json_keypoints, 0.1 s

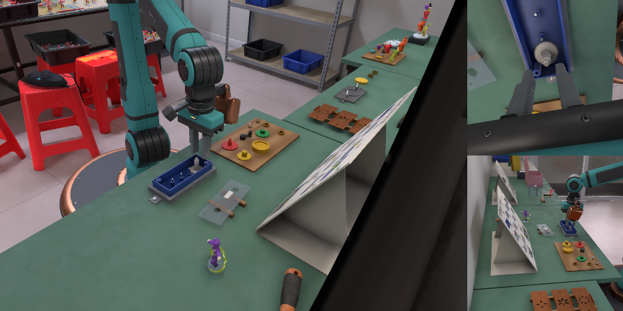R 374 -241 69, 0 0 -100, -95 32 0, 28. Camera 668 -917 570, -24 79 -57, 94 33 6
{"arm": {"points": [373.8, -240.7, 189.5, 396.8, -248.6, 69.6, 351.6, -233.2, 69.4]}}

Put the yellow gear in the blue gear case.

{"arm": {"points": [409.1, -197.9, 204.6, 432.4, -205.7, 84.7, 387.1, -190.4, 84.5]}}
